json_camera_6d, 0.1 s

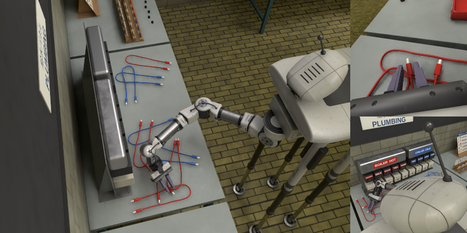R -28 356 1704, 48 85 22, -75 52 -40, 24. Base. Camera 1640, 3 -57 -82
{"arm": {"position": [-0.028, 0.356, 1.704], "rotation": [0.457, -0.029, -0.889, -0.751, 0.523, -0.404], "gripper": 0.024}, "base": [0.000, 0.000, 0.000]}

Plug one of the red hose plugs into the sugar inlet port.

{"arm": {"position": [-0.027, 0.366, 1.715], "rotation": [0.458, -0.058, -0.887, -0.737, 0.533, -0.415], "gripper": 0.024}, "base": [0.000, 0.000, 0.000]}
